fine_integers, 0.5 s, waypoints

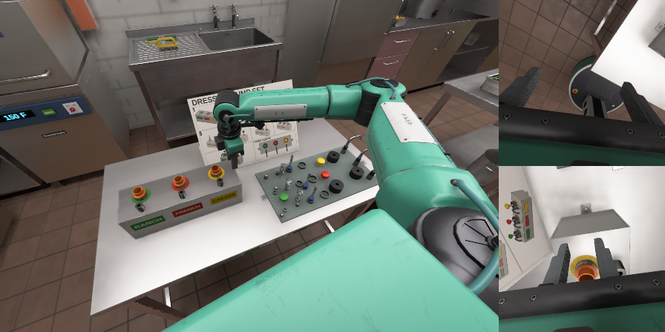R 564 -196 152, 1 0 -100, -100 8 -1, 33. L 449 392 276, 0 0 -100, 26 -97 0, 110. Base. Head -27 48. Camera 125 -35 650, 59 -30 -75, -46 -89 0
56373,-19575,15189,-21269,23035,-55,3350,44862,39218,27581,31140,4096,-62,11000,0,0,0,-4741,8430

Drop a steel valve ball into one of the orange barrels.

55152,-29251,8913,-21295,23051,-77,3349,44882,39202,27584,31149,4097,-58,11000,3,16,3,-4723,8430
